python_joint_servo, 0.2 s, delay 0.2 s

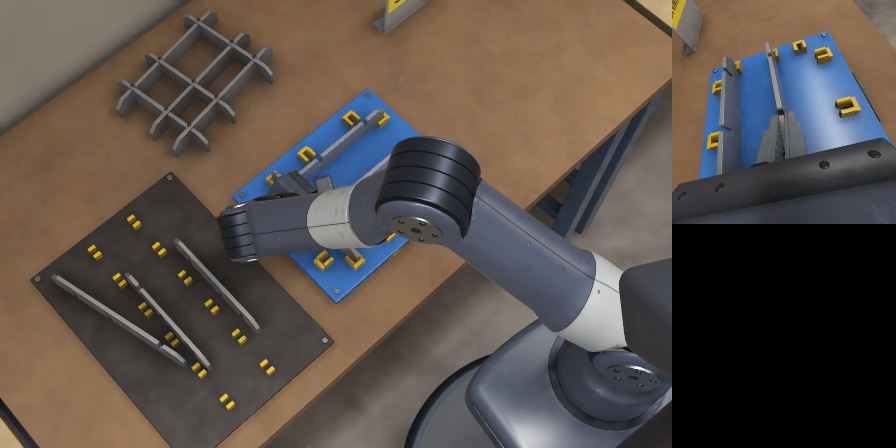R joints -40 57 76 -43 83 -40, 485 160 895, 13 -78 -62, -99 -17 0, 6. Torso joints 504. Base. Camera -60 516 2209, 35 -22 -91, -54 -84 -1
arm.servo_j([-0.699, 0.994, 1.318, -0.754, 1.448, -0.698])
arm.gripper.move(0.006)
torso.move(0.504)
base.move(0.000, 0.000, 0.000)

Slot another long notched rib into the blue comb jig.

arm.servo_j([-0.699, 0.997, 1.316, -0.752, 1.450, -0.695])
arm.gripper.move(0.019)
